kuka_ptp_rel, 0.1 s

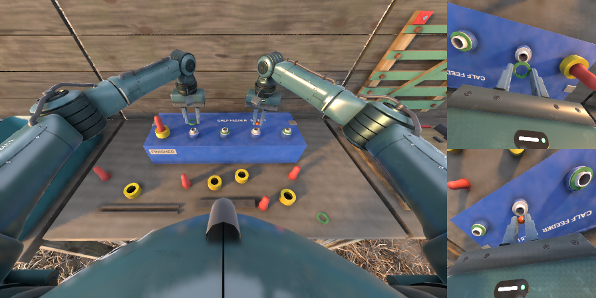R joints 80 19 -72 61 75 -98 54, 589 -138 186, 0 0 -100, 25 97 0, 15. L joints 85 16 -80 56 81 -94 40, 598 123 189, 0 1 -100, 0 100 1, 35. Torso joints 428. Base. Head 0 48. Camera 108 0 555, 67 0 -74, 0 -100 0

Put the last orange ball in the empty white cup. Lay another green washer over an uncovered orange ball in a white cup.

R: GRIP(10.8)
L: GRIP(26.6)
